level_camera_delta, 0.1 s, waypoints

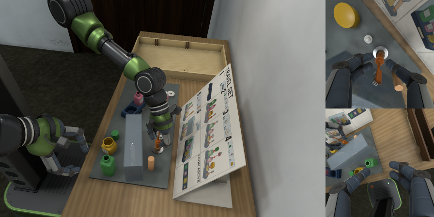R -197 508 302, 42 90 6, -33 22 -92, 40, tips 0 -29 146, 12 28 147, -12 28 146. L 15 641 464, -4 100 5, 55 6 -83, 26, tips 0 21 145, 12 -22 146, -12 -22 146. Base. Camera 713, 3 72 70, 100 -5 0

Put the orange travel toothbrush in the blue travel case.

R500499500499500500499t500500500i500500500m500499500 L501514500500500500497t500501500i500500500m500500500 B501501500
